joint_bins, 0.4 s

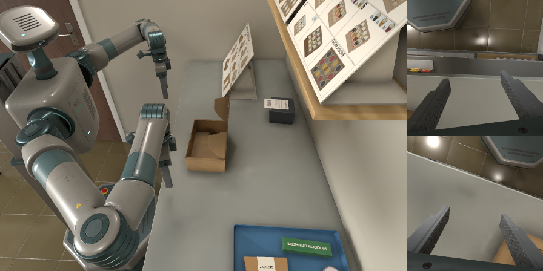R joints 96 58 -83 136 -79 96 -101, 422 -263 135, 0 0 -100, -1 100 0, 86. L joints 89 56 -74 136 -79 101 -99, 419 258 138, 0 0 -100, -1 100 0, 85. Torso joints 609. Base. Camera 514 -840 845, 5 72 -69, 99 -12 -5

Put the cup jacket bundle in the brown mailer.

128 128 128 128 128 128 129 171 128 129 128 128 128 128 128 169 128 144 50 156
